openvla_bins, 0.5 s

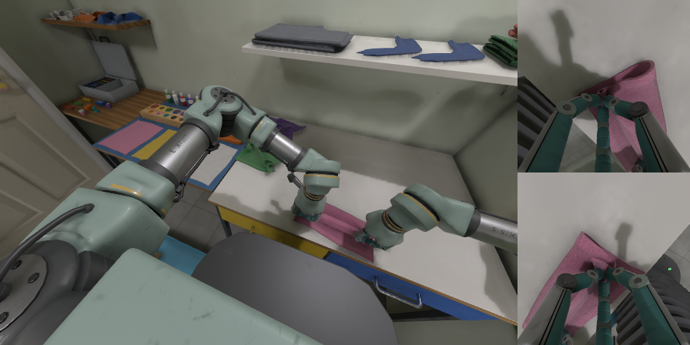R 337 205 542, 5 57 82, -42 75 -50, 4, tips 0 -9 146, 7 5 146, -11 7 146. L 161 141 600, 5 58 81, 43 -75 50, 5, tips 0 8 147, 10 -7 147, -9 -6 147. Base. Head 22 48. Camera 1320, 0 -67 -75

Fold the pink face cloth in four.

125 134 123 115 125 131 79 128 102 134 155 144 138 104 142 138 123 134 123 115 125 131 78 128 155 135 154 113 138 101 113 138 128 128 128 128 128
